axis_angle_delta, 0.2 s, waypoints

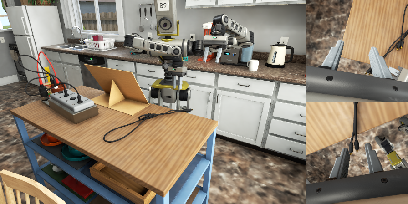R 370 135 1058, 11 4 -99, -47 -88 -9, 31. L 460 317 1245, 54 -13 -83, -24 -97 -1, 50. Base. Camera 1483 342 1471, -87 -28 -41, -30 95 -3

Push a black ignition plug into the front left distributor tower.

right position: -1.1 2.6 -4.1; rotation: 0.26 0.75 -0.61 7.4
left position: 0.0 0.0 0.0; rotation: -0.34 0.82 0.47 0.1
base: 0.0 0.0 0.0
